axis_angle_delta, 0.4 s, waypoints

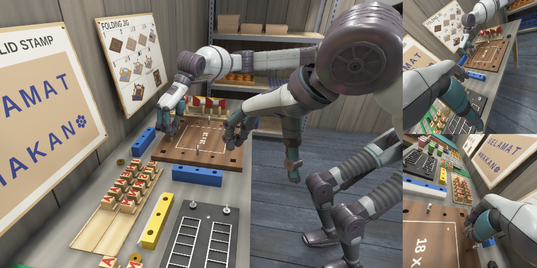R 883 -56 68, 6 6 -100, 76 64 8, 0, tips 22 47 153, 34 70 155, 9 64 154. L 712 338 212, 0 0 -100, -50 86 0, 119, tips 22 14 152, 30 -130 154, 6 -130 154. Camera 893 695 479, -14 -86 -50, -99 15 1

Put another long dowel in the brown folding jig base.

right position: 0.0 0.0 0.0; gripper: 0.4; thumb: 0.0 -0.3 0.0; index: -0.1 0.2 0.0; middle: 0.0 0.2 0.0
left position: 0.0 0.0 0.0
